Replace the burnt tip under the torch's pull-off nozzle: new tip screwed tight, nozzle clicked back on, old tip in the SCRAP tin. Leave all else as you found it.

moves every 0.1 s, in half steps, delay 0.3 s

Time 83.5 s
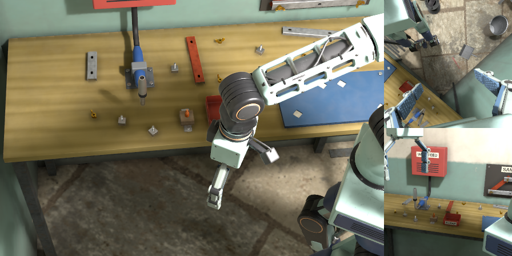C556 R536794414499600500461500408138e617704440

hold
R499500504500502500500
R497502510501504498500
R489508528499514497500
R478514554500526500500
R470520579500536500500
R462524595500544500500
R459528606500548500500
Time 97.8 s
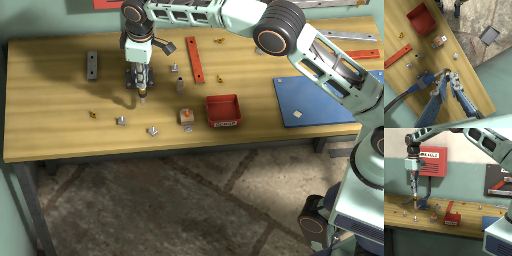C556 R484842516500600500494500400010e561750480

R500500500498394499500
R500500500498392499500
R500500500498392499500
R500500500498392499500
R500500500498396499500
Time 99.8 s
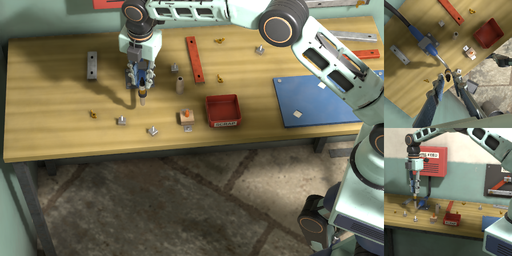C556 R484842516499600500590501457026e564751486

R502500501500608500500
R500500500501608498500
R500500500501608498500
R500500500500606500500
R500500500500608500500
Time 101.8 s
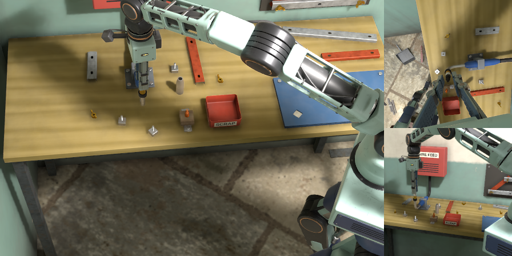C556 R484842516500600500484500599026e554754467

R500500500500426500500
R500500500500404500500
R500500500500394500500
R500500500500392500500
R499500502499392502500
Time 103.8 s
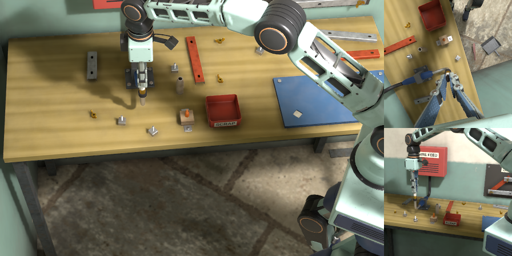C556 R484841516500600500515500401011e562750481

R498496499500392500500
R498496499500392500500
R498496499497394501500
R501496498497396501500
R501496498497414501500
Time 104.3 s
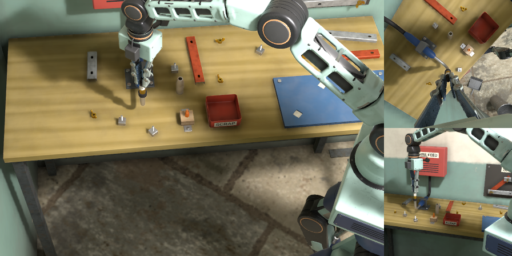C556 R484841516500600501593500463011e564751485

R501496498498440499500
R501496498498468499500
hold
hold
R501496498500522500515
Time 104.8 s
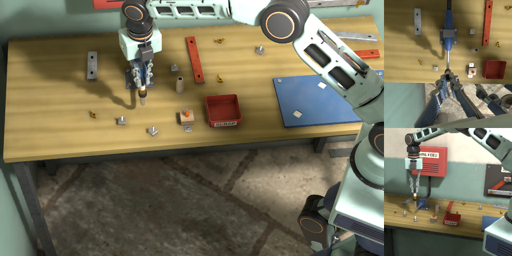C556 R484841516500600500590500544011e565752489

R501496498500550500500
R500498500500576500500
R499502502498598499500
R500502500500606500500
R503502499501608498500
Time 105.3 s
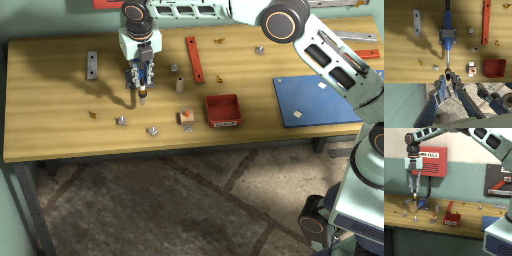C556 R484841516500600501595500532023e565751488

R501502498501608498500
R499502502500606500500
R500500500500606500500
R502500501501608498500
R500500500501608498500
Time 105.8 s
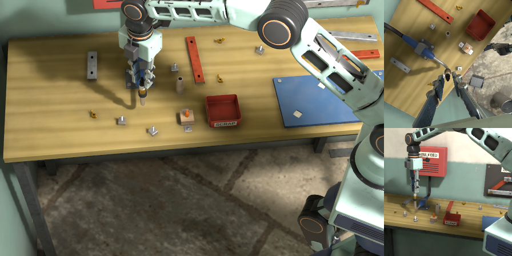C556 R484841516500600500579500439026e563751484

R500502500500606500500
R500500500502608501500
R500500500503610499500
R500500500501608498500
R500500500500606500500
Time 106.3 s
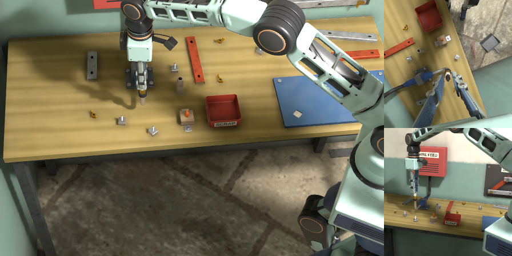C556 R484841516500600499489499401026e561750479

R500500500500608500500
R500500500500608500500
R500502500500606500500
R500502500500608500500
R500500500501608498500
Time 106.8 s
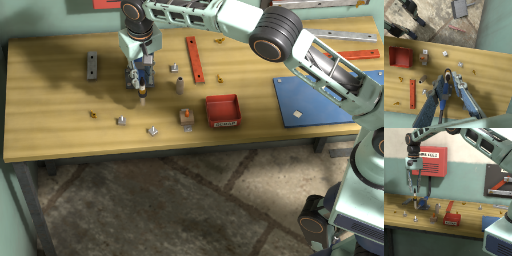C556 R484841516500600500409500458026e559751474

R500500500503608499500
R500500500502606501500
R500500500500606500500
R500502500500608500500
R498502499500604500500
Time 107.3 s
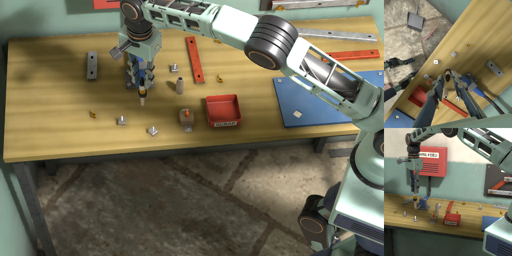C556 R484841516500600500417500557026e556752470

R500500500500584500500
R500500500501556498474
R500500500501510498500
R500500500500464500500
R502500501499426502500
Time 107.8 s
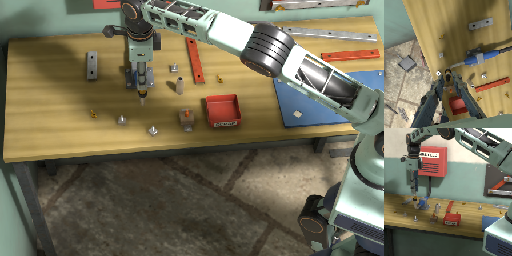C556 R484842516500600500498500600026e554754466

R502500501499402502500
R502500501500394500500
R502500501500394500500
R501500503500392500500
R499500502498392499500
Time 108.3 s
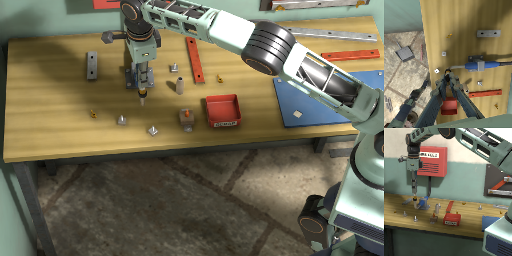C556 R484842515500600500459500591011e555753468

R499500502498392499500
R499500502499394502500
R499500502497394501500
R499500502498392499500
R499500502498392499500
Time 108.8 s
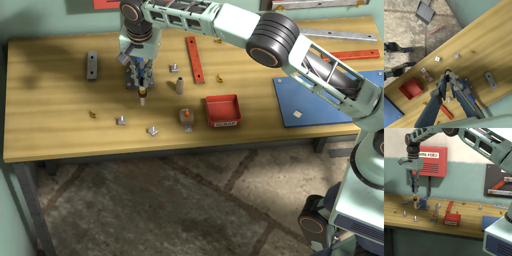C556 R484842515500600500401500512011e557751472

R499498502497394501500e506500513
R499498502497394501500
R497498501498394499500
R497498501498392499500
R497498501497392501500
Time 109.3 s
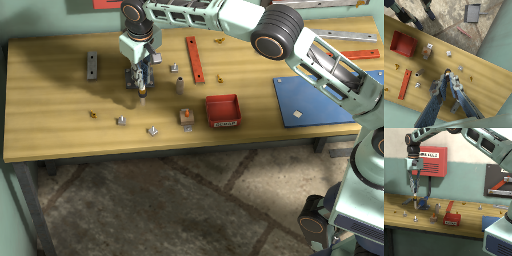C556 R485841516500600500438500421011e560750476

R498496499497392501500
R498496499497392501500
R498496499497392501500
R498496499498392499500
R498494499498394499500
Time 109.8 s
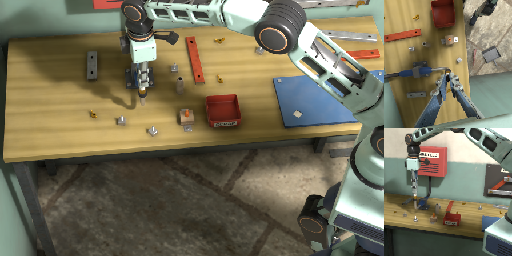C556 R485841516500600501535501406011e562750481

R498494499497394501500
R499494497497392501500
R499494497498396499500
R501494498498416499500
R501494498497440501500
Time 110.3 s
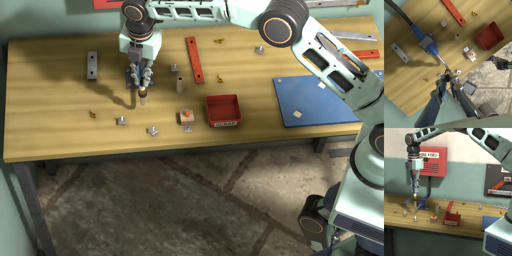C556 R484841516500600501598500481011e564751486

R501494498498466499500
hold
hold
R501494498498524499515
R501494498498550499500
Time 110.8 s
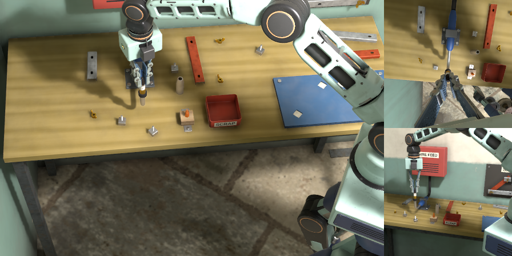C556 R484841516500600501588500548011e566752489

R501496498500576500500
R502504501501596498500
R500504500501606498500
R500502500500608500500
R500502500500608500500
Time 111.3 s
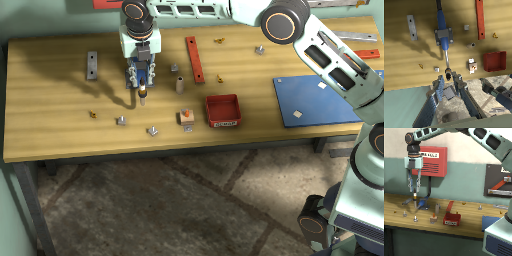C556 R484840516499600500599501516026e565751488

R502502501501606498500
R500502500501606498500
R500500500500608500500
R500500500500608500500
R502500501501606498500
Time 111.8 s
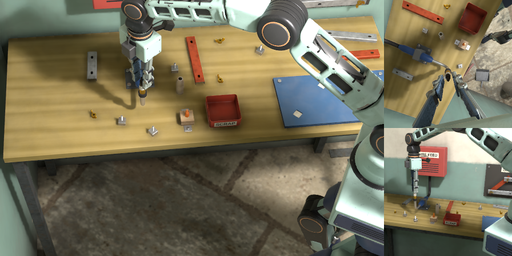C556 R484841516500600500565500424026e563751483

R500500500501606498500
R500500500502608501500
R500500500502608501500
R500500500500608500500
R500502500501608498500
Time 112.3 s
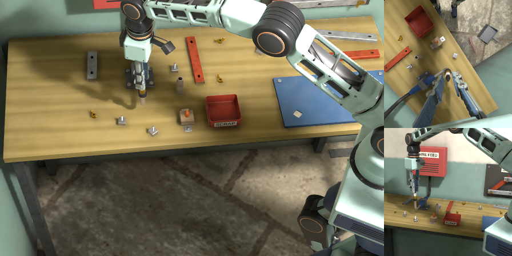C556 R484841516500600500469500405026e560751478

R500502500501606498500
R500500500500606500500
R500500500500608500500
R500500500500608500500
R500500500502608501500
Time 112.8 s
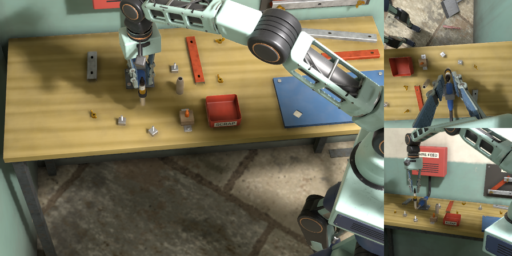C556 R484841516500600500403500477026e558751474

R502500501503608499500
R500500500500606500500
R498502499500608500500
R500502500500604500500
R500500500500584500500
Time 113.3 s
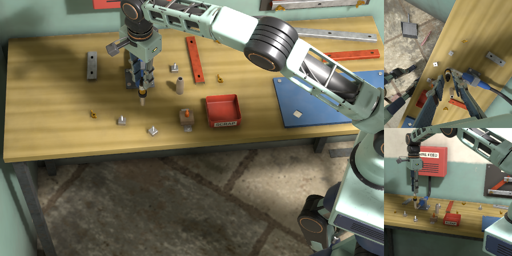C556 R484841516500600500431500572026e556752469

R500500500500556500474
R500500500500510500500
R500500500501464498500
R500500500500426500500
R500500500500402500500
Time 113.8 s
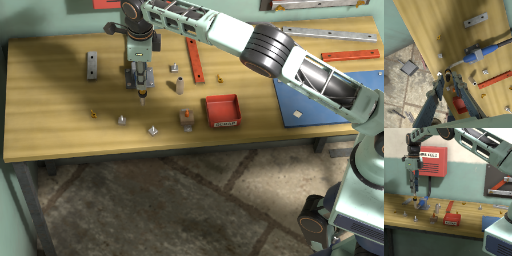C556 R484841516499600499507501600023e554754466

R500500500500392500500
R502500501499392502500
R501500503497392501500
R499500502498392499500
R499500502499392502500
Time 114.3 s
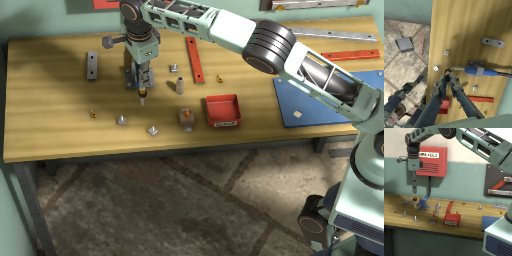C556 R484841515500600500441500581011e555753469

R499500502497394501500
R499500502498394499500
R499500502497394501500e506498513
R499498502497392501500
R499498502498392499500
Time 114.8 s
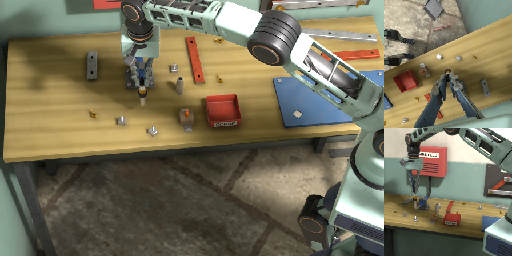C556 R484841515500600500400500492011e558751473

R499498502497392501500
R497498501497392501500
R497498501498392499500
R497496501497392501500
R498496499497392501500
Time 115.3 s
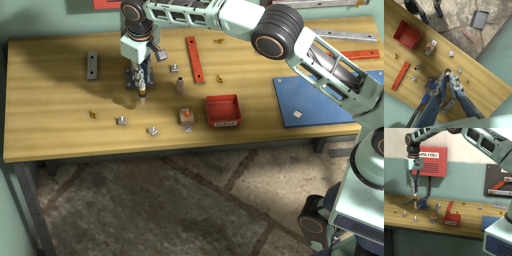C556 R484841516500600500455500411011e560750477

R498496499497394501500
R498496499497392501500
R498496499498394499500
R498494499498394499500
R498494499497394501500
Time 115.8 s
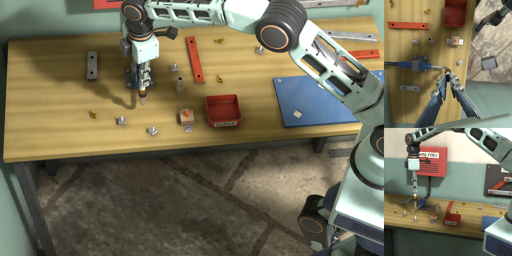C556 R484841516500600500554500416011e563750482

R498494499497392501500
R499494497498396499500
R501494498497414501500
R501494498497440501500
R501494498498468499500
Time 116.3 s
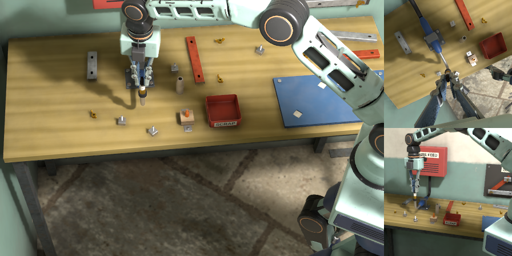C556 R484841516500600501600500502011e565751487

hold
hold
R501494498498522499515
R501494498500550500500
R501494498500576500500
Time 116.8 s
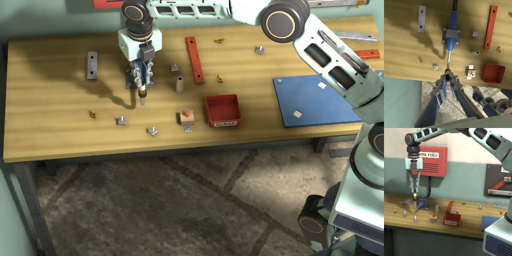C556 R484841516500600500588500548011e566752489

R502502501498598499500
R499506502498606499500
R500502500501608498500
R501500498501606498500
R500502500501608498500
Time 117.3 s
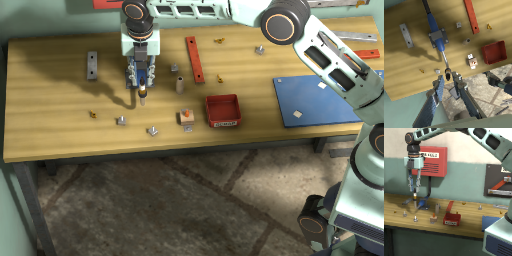C556 R484840516499600500600501496026e565751487

R502502501500608500500
R500500500500608500500
R500498500501608498500
R500502500501606498500
R500502500503608499500
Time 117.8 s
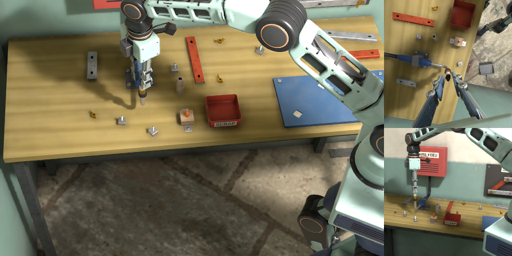C556 R484841516500600500548500412026e562750482

R502500501502608501500
R500500500500606500500
R500500500500608500500
R500500500501608498500
R500500500500608500500
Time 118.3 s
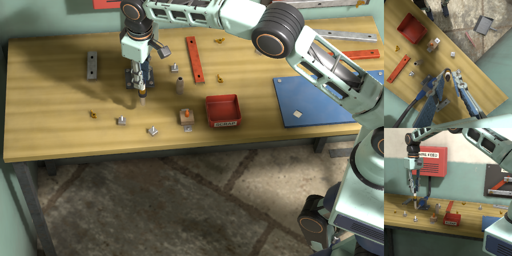C556 R484841516500600500450500413026e560750477

R500502500500608500500
R500502500500608500500
R500500500501608498500
R500500500501608498500
R500500500502606501500
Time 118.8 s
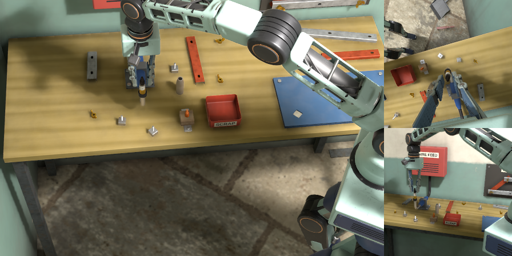C556 R484841516500600500400500498026e558751473

R500500500502608501500
R500500500500606500500
R500502500500602500500
R500500500501584498500
R500500500500558500474
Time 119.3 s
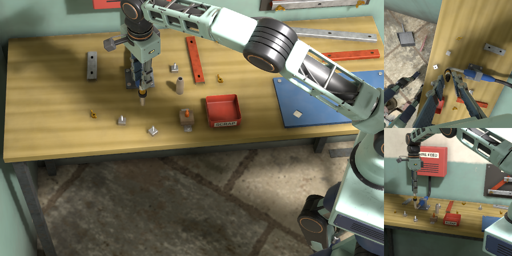C556 R484841516500600500447500585026e555753468

R500500500500510500500
R500500500500464500500
R500500500500426500500
R500500500500402500500
R500500500500394500500
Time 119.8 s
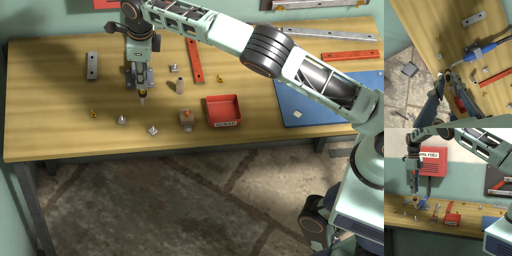C556 R484841516500600500505500600017e554754466

R500500500499392502500
R500500500497392501500
R499500502498392499500
R499500502500392500500
R500500500499394502500e504494512
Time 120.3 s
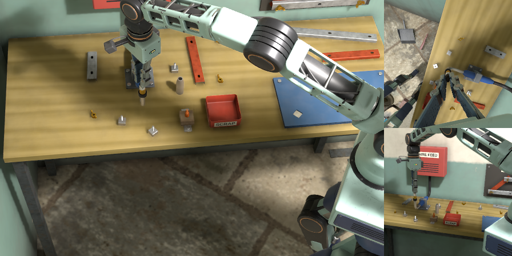C556 R484841516500600500426500567011e556752470

R500500500497392501500
R500500500498392499500
R499500502498392499500
R500500500497392501500
R500498500497392501500
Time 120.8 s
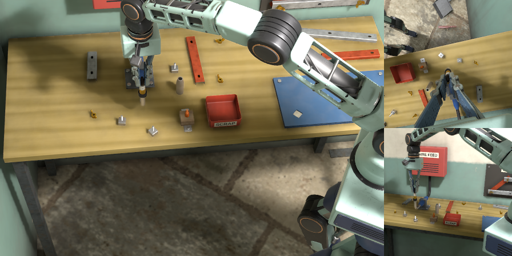C556 R484841516500600500404500472011e558751474

R500498500497392501500
R500498500497392501500
R500498500497392501500
R500498500498392499500
R500496500498394499500
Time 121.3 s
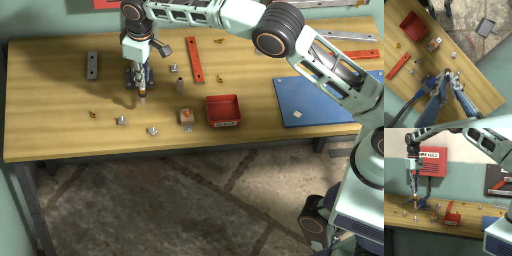C556 R484841516500600500474500403011e561750478

R500496500498392499500
R500496500497392501500
R500496500497394501500
R500494500500394500500
R500494500500394500500
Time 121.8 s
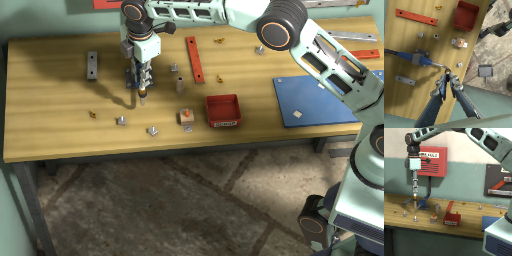C556 R484841516500600500570500429011e563750483

R500494500499396502500
R500494500499414502500
R500494500500440500500
R500494500498468499500
hold
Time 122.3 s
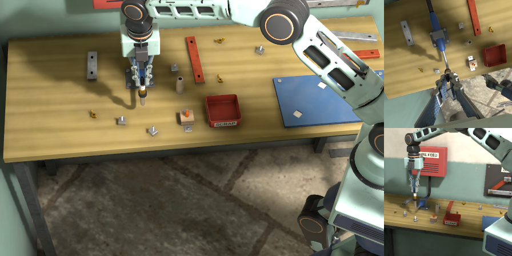C556 R484841516500600500598500521011e565751488

R500494500499498502500
hold
hold
R500494500500524500515
R500496500500550500500
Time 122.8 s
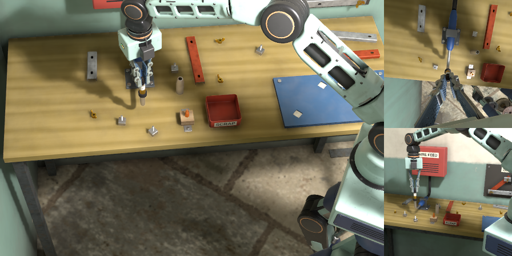C556 R484841516500600500588500548011e566752490

R501498498500576500500
R501504498500596500500
R502502501501606498500
R502502501501606498500
R500502500501606498500
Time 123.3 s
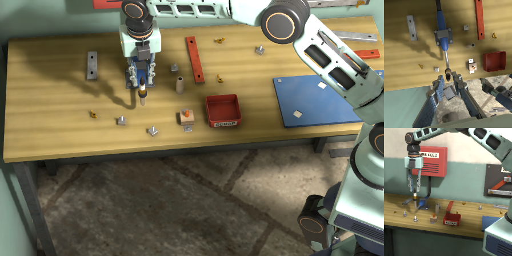C556 R484840516500600500599500515026e565751488

R501502498500608500500
R500502500500608500500
R500500500501608498500
R500500500501608498500
R500500500503608499500
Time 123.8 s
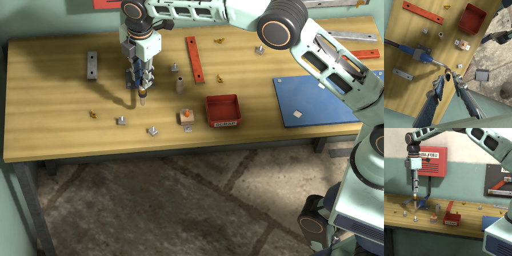C556 R484840516500600500565500424026e563750483

R500500500502608501500
R500500500500608500500
R500500500500606500500
R500502500500608500500
R500502500500608500500
